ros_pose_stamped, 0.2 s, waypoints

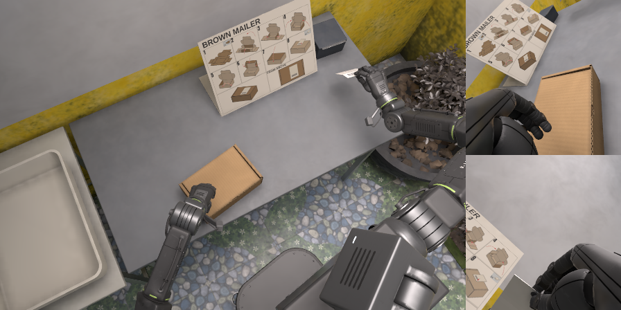R 492 -552 976, 80 -16 -57, 56 -11 82, 0, tips 13 36 104, 18 45 105, 3 44 105, -11 39 101, -23 41 92. L 453 85 951, -6 -1 -100, -63 77 3, 28, tips 13 -19 104, 17 -60 106, 3 -60 105, -11 -61 102, -23 -62 92. Base. Camera 196 192 2050, 28 -22 -93, -61 -79 0
right_pose: {position: {x: 0.4923, y: -0.5521, z: 0.9761}, orientation: {x: 0.684, y: 0.565, z: 0.292, w: 0.358}}
right_gripper: {position: 0.0000}
right_thumb: {thumb_x: 0.0127, thumb_y: 0.0361, thumb_z: 0.1044}
right_index: {index_x: 0.0180, index_y: 0.0452, index_z: 0.1050}
right_middle: {middle_x: 0.0035, middle_y: 0.0441, middle_z: 0.1055}
right_ring: {ring_x: -0.0105, ring_y: 0.0389, ring_z: 0.1012}
right_little: {little_x: -0.0231, little_y: 0.0407, little_z: 0.0915}
left_pose: {position: {x: 0.4534, y: 0.0853, z: 0.9510}, orientation: {x: 0.336, y: -0.941, z: -0.006, w: 0.032}}
left_gripper: {position: 0.0283}
left_thumb: {thumb_x: 0.0127, thumb_y: -0.0188, thumb_z: 0.1042}
left_index: {index_x: 0.0174, index_y: -0.0598, index_z: 0.1057}
left_middle: {middle_x: 0.0034, middle_y: -0.0597, middle_z: 0.1052}
left_ring: {ring_x: -0.0105, ring_y: -0.0605, ring_z: 0.1020}
left_little: {little_x: -0.0227, little_y: -0.0618, little_z: 0.0919}
base: {forward: 0.0000, left: 0.0000, turn_left: 0.000}

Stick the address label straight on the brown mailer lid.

right_pose: {position: {x: 0.4921, y: -0.5555, z: 0.9741}, orientation: {x: 0.684, y: 0.565, z: 0.292, w: 0.357}}
right_thumb: {thumb_x: 0.0128, thumb_y: 0.0462, thumb_z: 0.1009}
right_index: {index_x: 0.0169, index_y: 0.0380, index_z: 0.1023}
right_middle: {middle_x: 0.0032, middle_y: 0.0400, middle_z: 0.1035}
right_little: {little_x: -0.0230, little_y: 0.0408, little_z: 0.0913}
left_pose: {position: {x: 0.4532, y: 0.0819, z: 0.9516}, orientation: {x: 0.336, y: -0.941, z: -0.007, w: 0.031}}
left_thumb: {thumb_x: 0.0128, thumb_y: -0.0185, thumb_z: 0.1042}
left_index: {index_x: 0.0174, index_y: -0.0597, index_z: 0.1058}
left_middle: {middle_x: 0.0034, middle_y: -0.0598, middle_z: 0.1053}
left_little: {little_x: -0.0227, little_y: -0.0616, little_z: 0.0919}
base: {forward: 0.0001, left: -0.0008, turn_left: 0.000}
